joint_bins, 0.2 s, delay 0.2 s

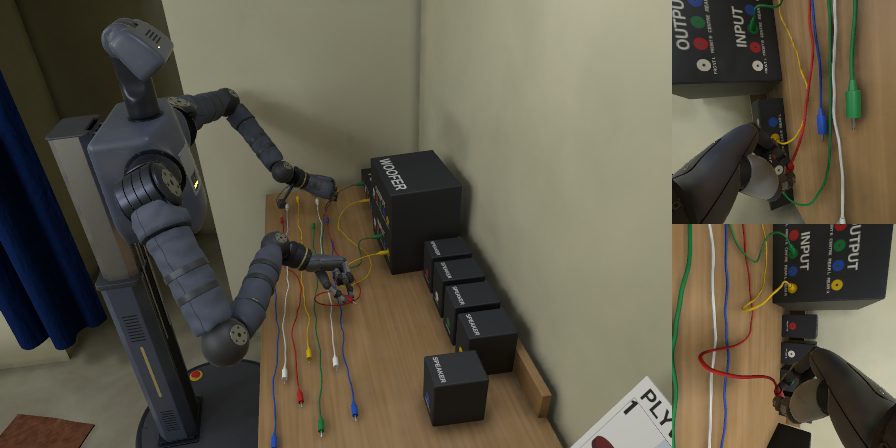R joints 23 39 -65 124 -19 -86 22, 456 -185 90, 38 -60 -70, 85 52 2, 1, tips 14 36 125, 16 58 126, 7 45 65, -10 42 58, -22 41 53. L joints 66 69 -113 112 -13 -49 48, 501 389 59, 43 60 -67, -79 62 5, 1, tips 14 -35 124, 16 -58 126, 7 -44 65, -10 -42 58, -21 -41 52. Torso joints 724. Base. Camera 335 -1157 915, 10 84 -53, 98 -16 -7

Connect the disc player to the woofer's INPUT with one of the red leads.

136 112 122 121 136 137 111 0 128 128 128 129 127 128 128 128 128 128 128 128 128 128 128 135 139 127 124 126 163 112 0 128 128 128 128 128 128 128 128 128 128 128 128 128 128 128 128 128 128 128
